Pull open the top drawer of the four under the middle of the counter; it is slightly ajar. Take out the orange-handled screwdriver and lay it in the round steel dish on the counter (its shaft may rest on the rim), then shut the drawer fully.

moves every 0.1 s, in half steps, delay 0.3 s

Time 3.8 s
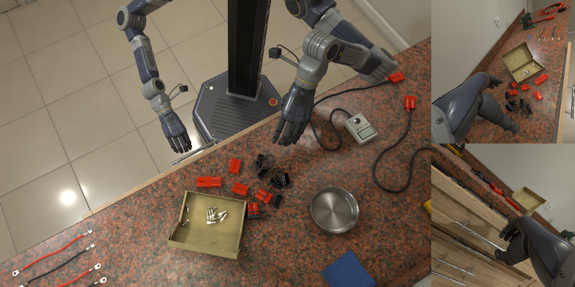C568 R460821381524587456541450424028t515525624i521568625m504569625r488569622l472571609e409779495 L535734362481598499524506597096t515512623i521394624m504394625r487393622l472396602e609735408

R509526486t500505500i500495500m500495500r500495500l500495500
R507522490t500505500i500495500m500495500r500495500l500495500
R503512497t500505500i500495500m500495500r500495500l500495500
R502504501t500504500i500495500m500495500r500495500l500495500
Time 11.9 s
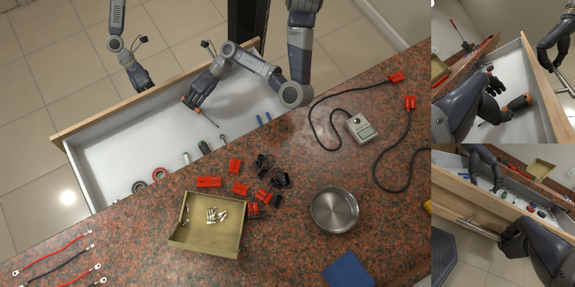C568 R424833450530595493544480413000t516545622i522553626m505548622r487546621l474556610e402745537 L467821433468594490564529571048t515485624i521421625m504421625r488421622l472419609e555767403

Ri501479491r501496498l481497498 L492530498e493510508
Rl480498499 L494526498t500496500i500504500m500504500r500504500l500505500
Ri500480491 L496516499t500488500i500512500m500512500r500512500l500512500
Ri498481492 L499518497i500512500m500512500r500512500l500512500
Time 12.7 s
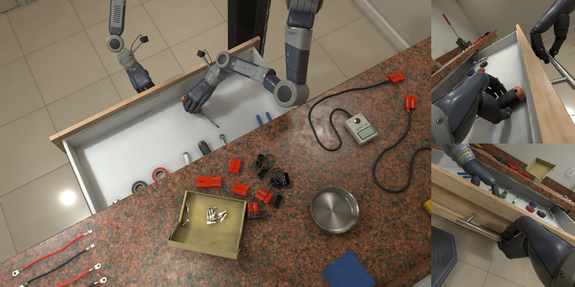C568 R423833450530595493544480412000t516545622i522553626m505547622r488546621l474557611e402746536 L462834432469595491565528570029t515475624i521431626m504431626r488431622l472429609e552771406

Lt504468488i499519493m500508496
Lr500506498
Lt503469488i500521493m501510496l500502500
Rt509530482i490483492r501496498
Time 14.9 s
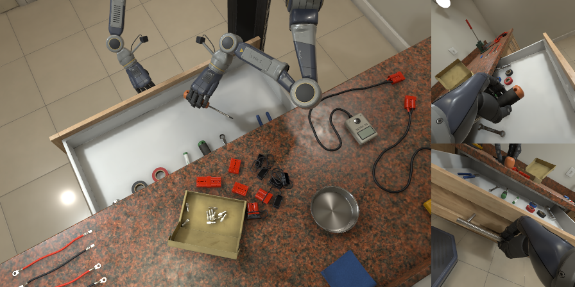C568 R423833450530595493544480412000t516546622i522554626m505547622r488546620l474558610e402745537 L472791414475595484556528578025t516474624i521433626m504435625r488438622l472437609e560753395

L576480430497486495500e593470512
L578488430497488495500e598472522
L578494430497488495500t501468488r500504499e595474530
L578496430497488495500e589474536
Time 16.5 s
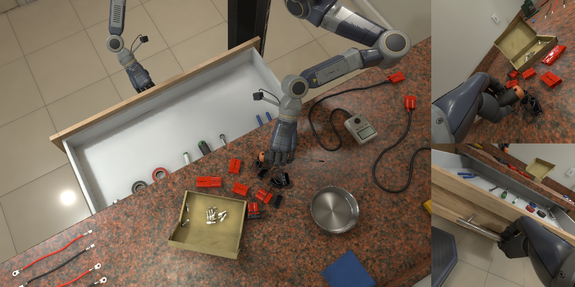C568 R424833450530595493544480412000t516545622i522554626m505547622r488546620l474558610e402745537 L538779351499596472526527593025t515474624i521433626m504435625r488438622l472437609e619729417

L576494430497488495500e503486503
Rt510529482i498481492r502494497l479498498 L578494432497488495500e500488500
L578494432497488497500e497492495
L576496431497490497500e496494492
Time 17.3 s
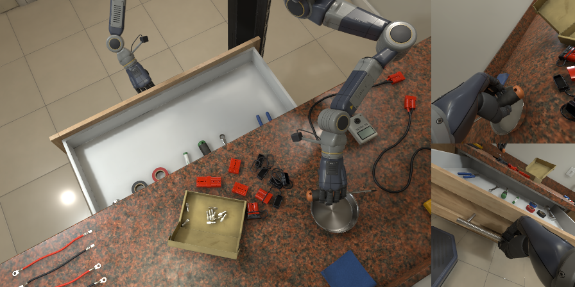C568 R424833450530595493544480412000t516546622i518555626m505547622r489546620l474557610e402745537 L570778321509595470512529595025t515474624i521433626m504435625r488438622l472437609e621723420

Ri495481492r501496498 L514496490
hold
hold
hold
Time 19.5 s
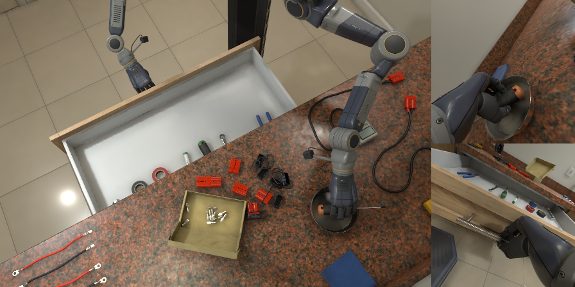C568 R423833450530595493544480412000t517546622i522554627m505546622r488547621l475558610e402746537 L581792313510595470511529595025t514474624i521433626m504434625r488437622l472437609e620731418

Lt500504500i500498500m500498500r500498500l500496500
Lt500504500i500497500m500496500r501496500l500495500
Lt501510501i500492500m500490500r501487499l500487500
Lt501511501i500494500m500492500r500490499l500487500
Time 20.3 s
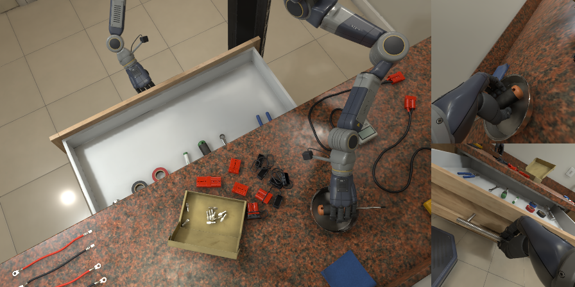C568 R423833450530595493544480412000t517546622i522555627m505546622r488547621l475558610e402746537 L581793312510595470511529595041t514479623i521424626m504423625r488424621l472422609e619732417

Lt502510501
Rt510529483i500481492l479498498 Lt502510501
Lt503510501
hold
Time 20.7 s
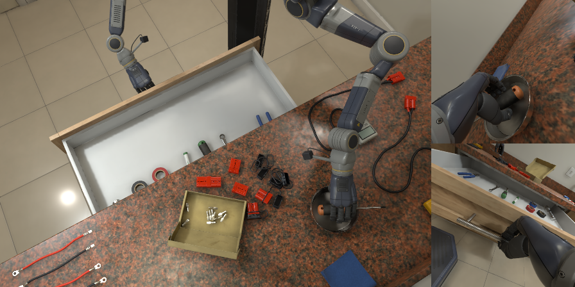C568 R424833450530595493544480412000t516546622i519554626m505546621r488547621l474558610e402746537 L581792312510595470511529595044t514482624i521423626m504423625r488423621l472420609e619732417

hold
Rt509530482i492483493l477499499 L503494505t503510501
R497490495l478499499 L501476509
R502490486 L499450510t501506500
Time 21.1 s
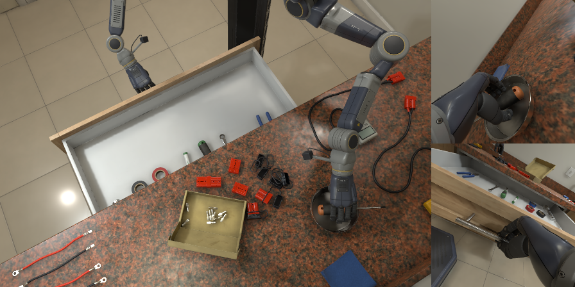C568 R423833450529595493543480412000t518545622i528553626m505545621r488546621l477557610e402746537 L581792312510595470511529595045t515483624i521423626m504423625r488423621l472420609e619731417

R508490473t510530481i490482492 L497432518t498502499i500492500m500493500r500493500l501495500e510452509
R521490452499500497500 L495428536t498499499e518446524
R531490434496500499500 L494434553r500494500e525452539
R540490418496502499500t501528485i492481491l496494499 L492440567t499498500l500497500e526456546
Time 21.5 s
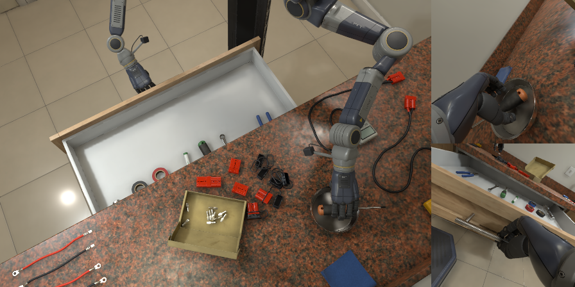C568 R424833449529595493543480412000t518545622i528552626m505545621r488545620l477557609e402746537 L580785314510595470511529595055t517493625i521423626m504423626r488422621l472420609e620728418

R545490409496502499500 L492444573
R547490404492502500500l498494499 L492448571
R547490404490504499500t504528485i496481491l499496499e480524423 L492454565
R546490407484504497500l500497499e494534433 L495464551
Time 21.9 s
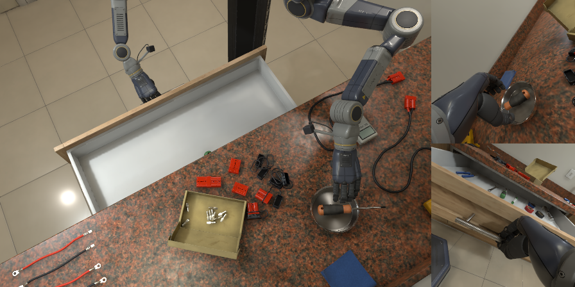C568 R431833436529595491543478412000t517544622i524552626m505545621r489545620l475555609e398748529 L579770326510595470511529595060t515491624i521416626m504416625r488415621l473414609e625718426

R546492407478504497500e513554452 L498476533
R545492409474506496500e534574466 L499488516
R547490410471506493500l500498499e550586476
R547492410469506492500
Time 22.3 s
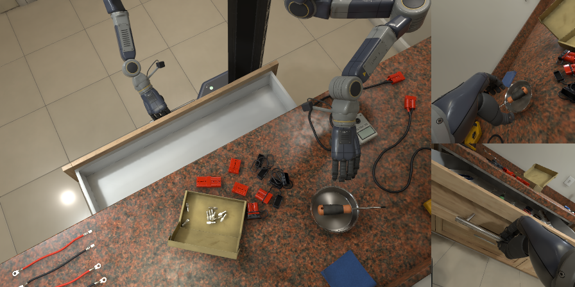C568 R441833417530594483543470415000t516544622i523551626m505545621r489545620l474554610e394755513 L577761339510595470511529595060t515491625i521416626m504416625r488415621l472413609e629711436

R547492410466506494500i497483492
R549490411466506494500t504528485l500499499 L501500503
R549490411466506494500i497482492e597578457
R548492412467506492500i499480491e596564446
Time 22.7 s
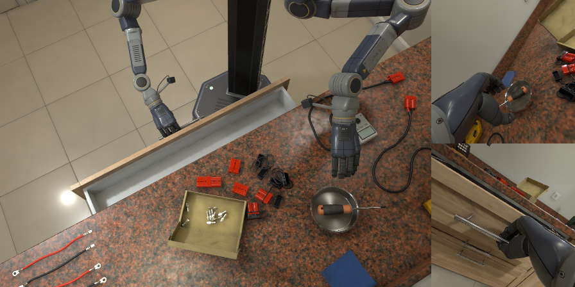C568 R450833400534588466539454420000t516545622i523551625m505545621r489544620l474554609e405773507 L577761340510595470511529595060t515491625i521416626m504416625r488415621l472413609e629710437

R548494414469506492500t504528485l500499500
R544494426473504494500i497483492
R538496439476504495500
R529496453482504497500
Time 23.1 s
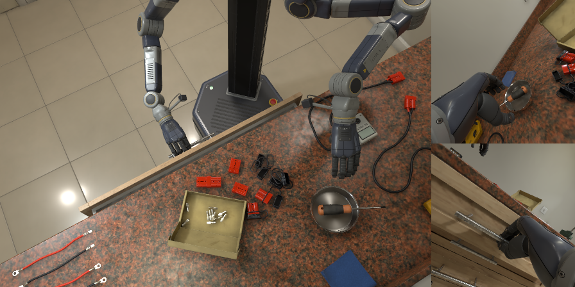C568 R461833378537573443534432435000t516545622i522551626m505545621r489544620l474555609e425790498 L577761340510595470511529595060t515491625i521416626m504416625r488415621l472413609e629710437

R524496463490502499500l501498499
R520494469494502500500e518500464
R520494471t504526486e521500467
R520494469e516498467
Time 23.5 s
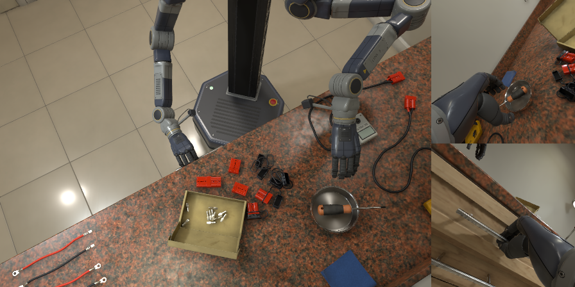C568 R469833364538563432530422445000t516546622i522551626m505545621r489544620l473555609e436795485 L577761340510595470511528595060t515491625i521416626m504416625r488415621l472413609e629710437

R520494469500500500500e513496466
R519494472t503526486l499499500e510496469
R515494478l500499500e508494475
Re506498487
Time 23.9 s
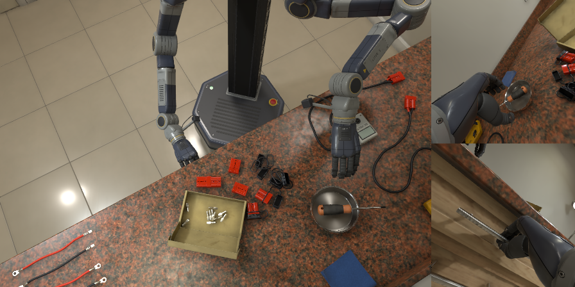C568 R472833358538562431530421446000t515546622i522551626m505545621r489544620l473555609e440794478 L577761340510595470511529595060t515491625i521416626m504416625r488415621l472413609e629710437

R503490499t504525486i496480491l500499500
hold
hold
R502490494t504526486l500499500
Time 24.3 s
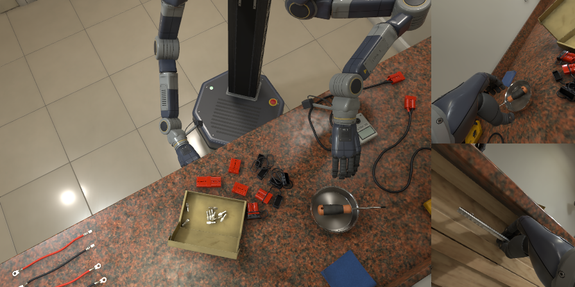C568 R475833354538562431530421446000t515547622i523551626m505546621r489544620l473554609e442793473 L577761340510595470511529595060t515491625i521416626m504416625r488415621l472413609e629709437

R504490493i496480490
R504488495m500497499
Rt504527485l500499500
hold
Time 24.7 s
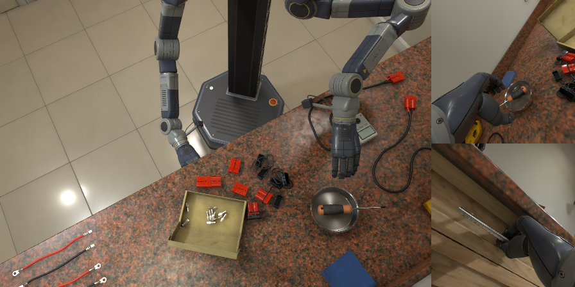C568 R475833353538562431529421446000t515546622i523551626m505546621r489544620l472553609e442793472 L577761340510595470511529595060t515491625i521416626m504416625r488415621l472413609e629709437

Rl500499500
Rm500498500
R500490500t503517491i498488494m500504501r499506501l500504500e504500499
R499488502t501496499i500505499m499515503r499514502l499510501e506502502
R499486502t499481502i500515500m499520504r499518502l500514500e503502503
R496486507t499478503i501514501m499516504r500518501e502504507
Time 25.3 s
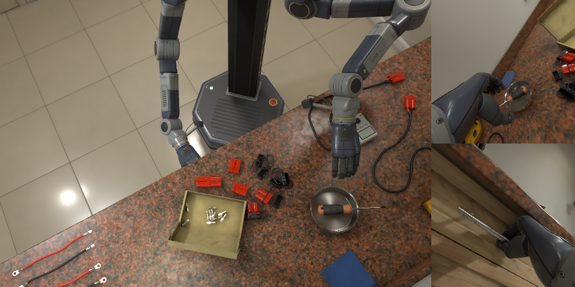C568 R475833353538561431529421446000t515546622i522551626m505545621r489544620l472552609e442793472 L577761340510595470511529595060t515491625i521416626m504416625r488415621l472413609e629709437

R490482518t499480502i501514501m499514504l501507500
R486478525t500495501i500508501m499513504r500504500l500503500
R479476533504500501500t500494500i499511500m500515501r500508500l500510500
R476470545506500502500t500488500i499515500m500515500r500515500l500515500
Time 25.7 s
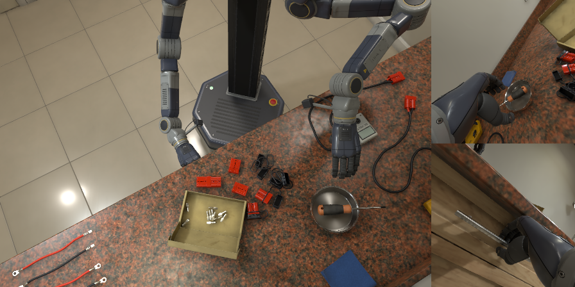C568 R475831354538561430529421447018t514528624i522562625m504559624r488564622l472565609e444794474 L577761340510595470511529595060t515491625i521416626m504416625r488415621l472413609e629709437

R469460559511500505500t501481500i499520499m501522499r500521500l499522499
R463450570516498509500m501524499r500516500l500516499
R460448575519498512500m501524499
R460464574525500514500t500497500i500502500m500515498
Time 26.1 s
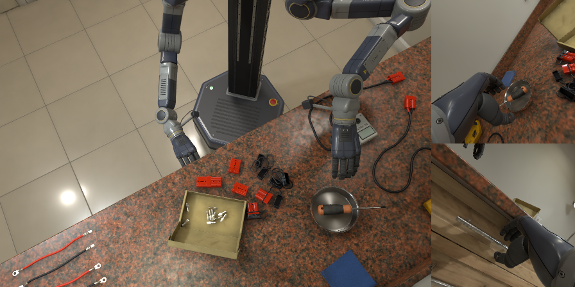C568 R470827362537565433531424443043t514516624i521579626m504570625r488577622l472579610e444796483 L577761339510595471511528595060t515491625i521416626m504416625r488415621l472413609e629710437

R468476557522500511500m499500500
R475486538517500507500m499494501
R487496521
R495500511504500501500
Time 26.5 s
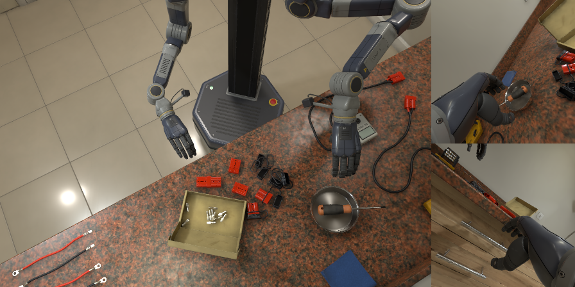C568 R462817378530576443537436433074t515505624i521590625m505597624r488590622l472592608e452798496 L578761340510595470511529595060t515491625i521416626m504416625r488415621l472413609e629710437

hold
hold
hold
hold
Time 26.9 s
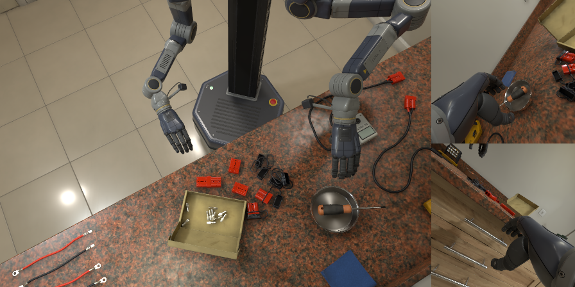C568 R459816382528580448538440429070t515504624i521589625m504590625r488590622l472592608e457799498 L577761340510595470511528595060t515491625i521416626m504416625r488415621l472413609e629710437

hold
R499498502
hold
hold
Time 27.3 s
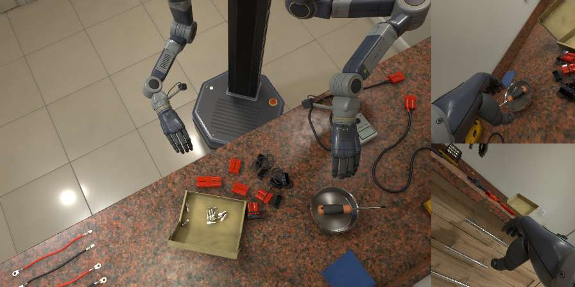C568 R459816382528580448538441429070t515504624i521589625m504590625r488590622l472592608e457799498 L577761340510595470511529595060t515491625i521416626m504416625r488415621l472413609e629710437

hold
hold
hold
hold
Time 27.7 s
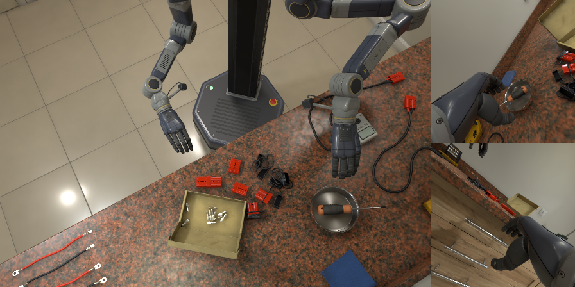C568 R459816382528580448538441429070t515504624i521589625m504590625r488590622l472592608e457799498 L577761340510595470511529595060t515491625i521416626m504416625r488415621l472413609e629710437

done
